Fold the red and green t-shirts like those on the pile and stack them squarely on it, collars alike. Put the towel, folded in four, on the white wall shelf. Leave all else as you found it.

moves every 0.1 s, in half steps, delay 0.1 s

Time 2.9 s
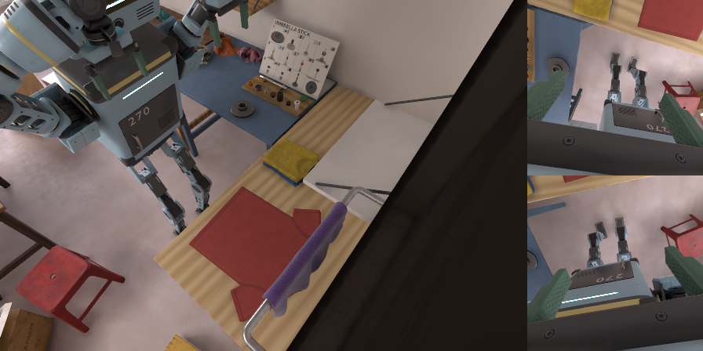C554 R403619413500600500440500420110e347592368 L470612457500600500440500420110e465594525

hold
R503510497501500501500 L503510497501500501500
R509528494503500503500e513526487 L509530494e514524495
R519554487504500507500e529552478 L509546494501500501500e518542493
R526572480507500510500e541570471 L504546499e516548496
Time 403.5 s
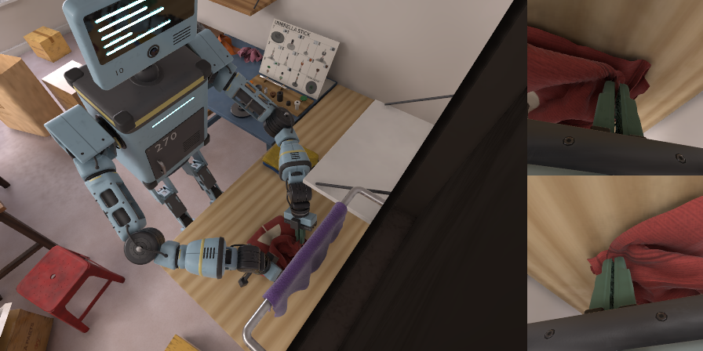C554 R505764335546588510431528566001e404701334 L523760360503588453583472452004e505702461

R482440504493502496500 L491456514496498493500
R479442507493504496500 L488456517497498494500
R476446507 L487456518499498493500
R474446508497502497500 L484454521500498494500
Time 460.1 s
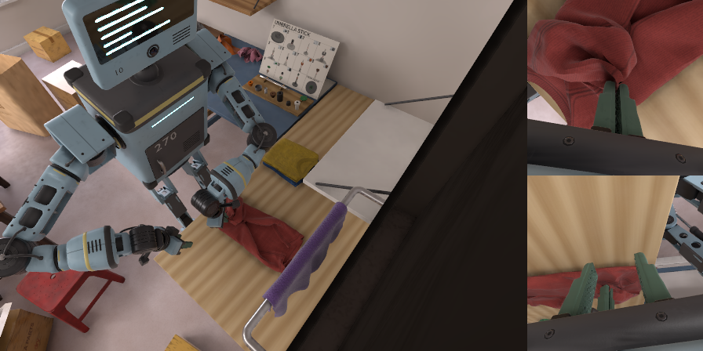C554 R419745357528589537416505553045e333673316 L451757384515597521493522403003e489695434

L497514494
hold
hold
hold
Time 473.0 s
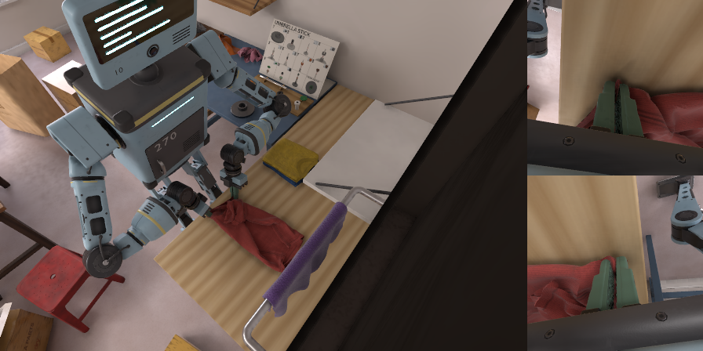C554 R432766396528595513423514562006e371708326 L456765414495595469582486444003e504712494

hold
R500506500
hold
L500504500
R499504499
hold
hold
R500506500 L500506500
hold
hold
hold
R500504500 L501504501
hold
L500506500
hold
hold
hold
R500506500
hold
L500504500
R500504500
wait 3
R503474497503500503500 L503480500503502503500
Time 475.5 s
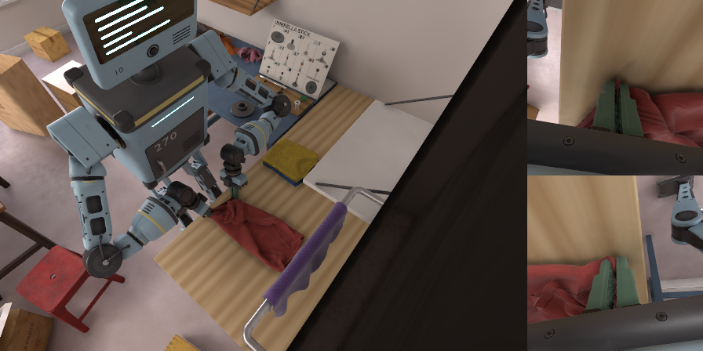C554 R432766396528595513423514562006e371708326 L456765414494595469582487444003e504712494

R506444494508498506500 L506454497504502507500
R513426490511496506500 L513438490504502513500
R519422487513496507500 L517436489505504514500
R527422482513496507500 L523436483503504514500
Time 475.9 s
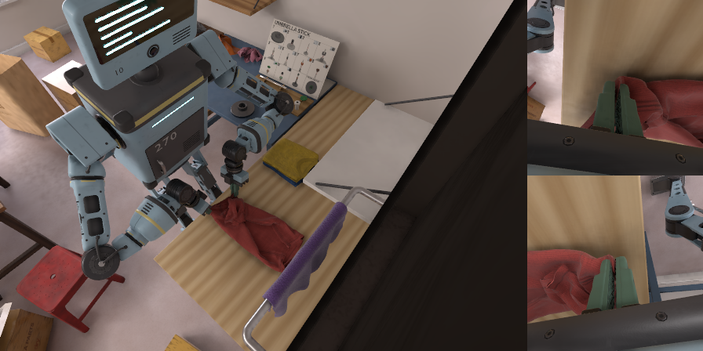C554 R433756394525595518422509562005e372703323 L458757413489595471581492442003e507708493

R533428476514496506500 L527438479501504516500
R539432471513496507500e520450478 L534442475503504514500
R543438467507496507500e527452482 L538448474504504510500
R550444462506496506500e530460488 L543454469506502506500
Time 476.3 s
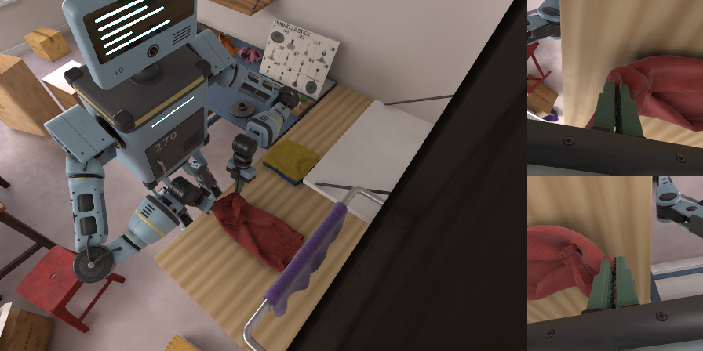C554 R440740389519594528420499560005e376693318 L464744409479594474580501440003e512700491

R556450460504498504500e528466492 L547458465
R560458455 L551464461501500501500
R561464454 L554470461
R563476453 L556480460
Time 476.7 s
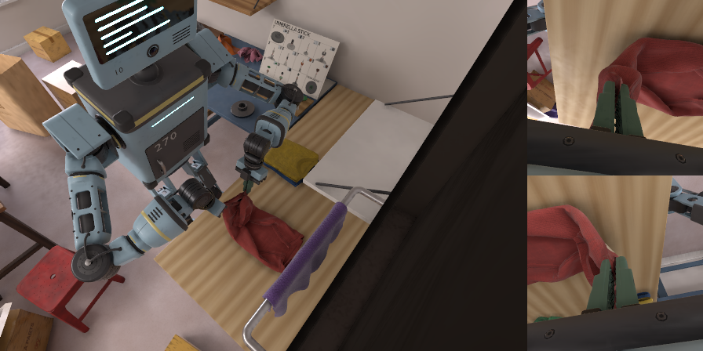C554 R452729381516594530419495558005e383685316 L474734402476594476579505439003e516694486

R566482450500500500500 L557484458
R563490450 L554492461
R556496457 L548498467
R533500474 L529502481
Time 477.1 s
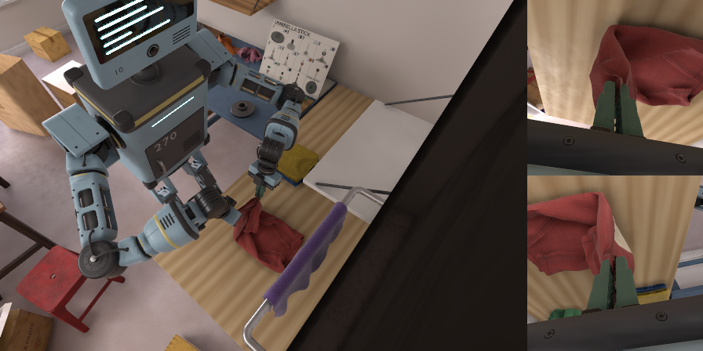C554 R464725371516594530419495558005e389682317 L484731394475594476579505439003e517691480

L510500493
hold
hold
R500502500
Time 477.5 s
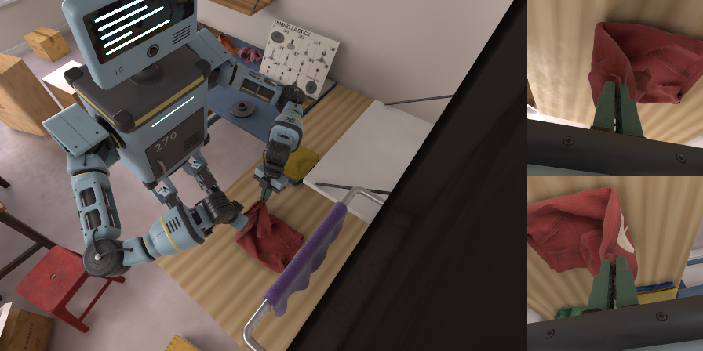C554 R470724367516594530419495558005e392681318 L489731390475594476579505439003e517690479

hold
R500502500
R500502500
hold
hold
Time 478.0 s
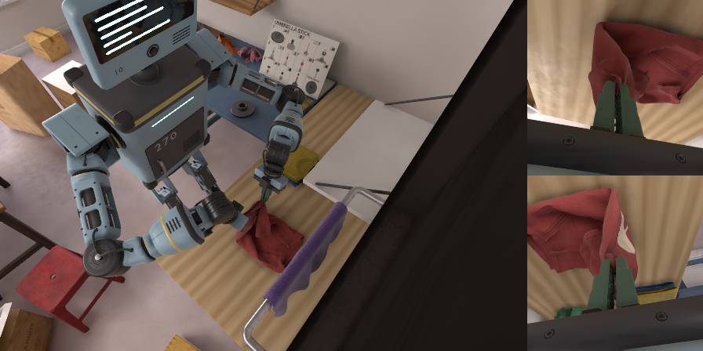C554 R470725367516594530419495559005e392681318 L489731390476594476579505439003e517690479

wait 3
R500498500 L500498500
R501496499e503502494 Le506502497
Re506508492 L500498500e511508494
Re507518487 L500500500e513518493
R500494500e509520486 L501494499e516522490
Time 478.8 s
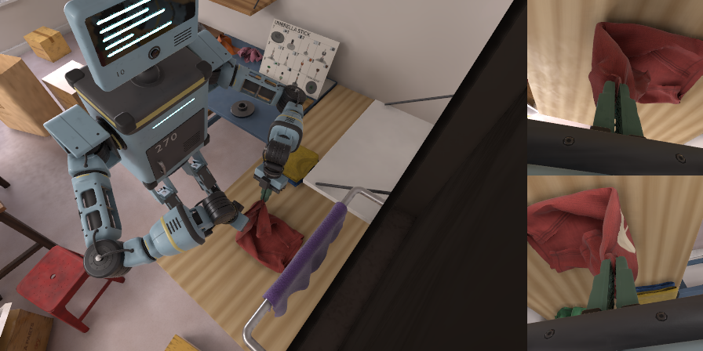C554 R470725367516594530419495559005e392682317 L489731390475594476579505439003e518691478

Re511526486 Le517528489
Re514530486 Le519532487
Re514530486 Le517532486
Re516530487 Le516532485
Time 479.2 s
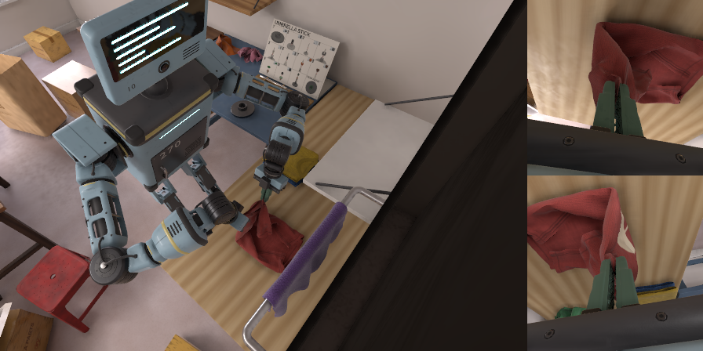C554 R470725367516594530419495559005e395688314 L490731390475594476579505439003e521697476

R500498500e516530490 L499498499e514530483
Re516530490 Le513530485
Re514526492 Le511528486
R500500500e513522493 L500500500501500501500e510524487
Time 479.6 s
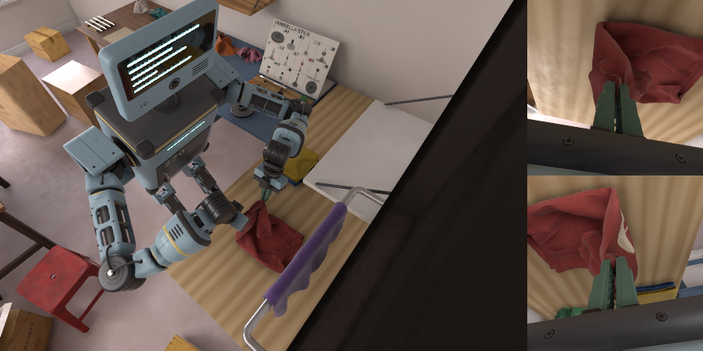C554 R470725367516594530419495559005e398695312 L489731390476594476579505439003e525704473

Re510518496 Le509520489
R500502500e509516497 L500502500e506516492
Re506512497 L500502500e504512496
Le503508497
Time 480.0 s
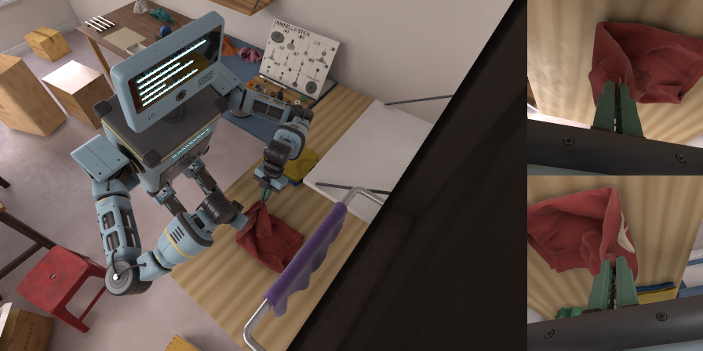C554 R470725367516594530419495558005e400699311 L489731390475594476579505439003e526708471

hold
hold
hold
hold
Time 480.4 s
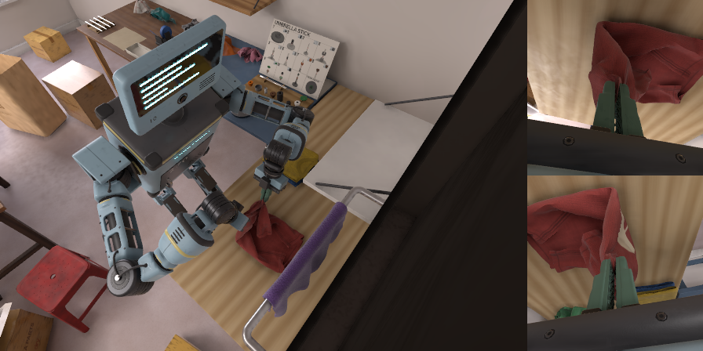C554 R470725367516594530419495558005e401700310 L489730390475594476579505439003e527709470

hold
hold
R524504482494504491500 L520504486492496491500
R547508465489508483500 L543506472486492483500
R558518457486508480500 L553514465486492480500
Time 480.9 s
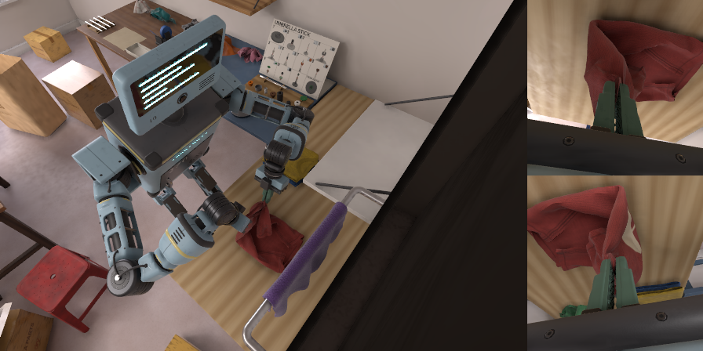C554 R474725364521594527420500560005e401700310 L492731388480594472580500440003e527709471

R561528454486508483500 L554522461487492481500
R559538454492506489500 L550532462490494487500
R554544458 L548538467
R550552462501500501500 L544544471500502503500
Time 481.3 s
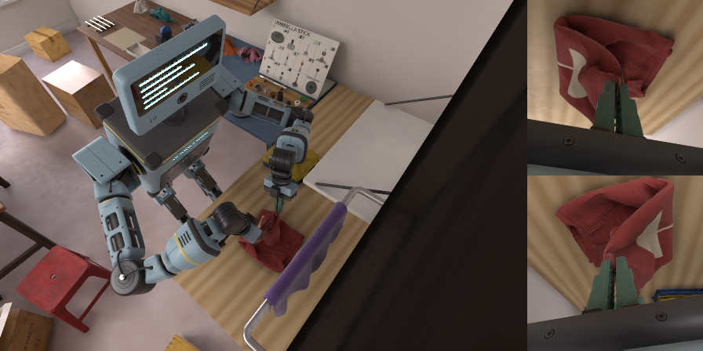C554 R487732355532593519424513564005e402702311 L503736380492593464582486445003e527710471

R546556467504496507500 L540546472506504509500
R537558472510492513500 L533548476511506514500
R529558478515492519500 L526548480514508517500
R521556482517492520500 L519548487514508520500
